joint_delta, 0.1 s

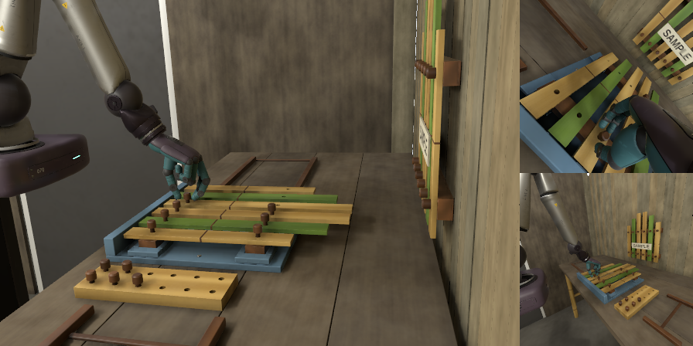R joints -3 25 8 136 10 -17 -15, 423 78 62, -2 -4 -100, 98 22 -3, 22, tips 15 29 124, 24 66 125, 6 67 125, -10 41 58, -22 41 53. Torso joints 649. Base. Camera 837 -834 362, -25 93 -26, 97 25 -5

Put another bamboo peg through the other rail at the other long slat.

R499495499500502505500501t500499500i500500500m501500500r500500504l501498505
